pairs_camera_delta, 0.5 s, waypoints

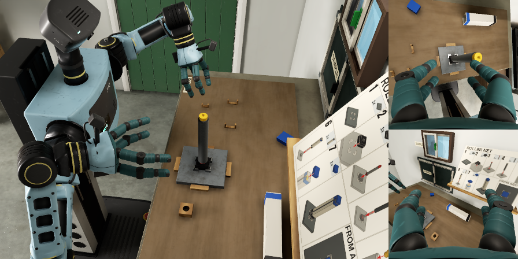R -85 33 737, 91 -13 39, 39 56 -73, 112, tips 19 -66 131, 19 66 131, -19 66 131, -19 -66 131. L 17 -130 1104, 30 88 36, -27 45 -85, 59, tips 18 38 131, 19 -38 131, -19 -38 131, -19 37 131. Base. Camera 993, -1 -70 -71

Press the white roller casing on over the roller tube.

R: position x=+0 y=+0 z=+0 rotation rx=-0.1 ry=+0.1 rz=+0.0 | L: position x=+34 y=-20 z=+71 rotation rx=-13.8 ry=-31.1 rz=-10.4 grip=+1 thumb thumb_x=+0 thumb_y=+0 thumb_z=+0 index index_x=+0 index_y=+0 index_z=+0 middle middle_x=+0 middle_y=-1 middle_z=-1 ring ring_x=+0 ring_y=+0 ring_z=+0 | base forward=+0 left=+0 turn_left=+0.0
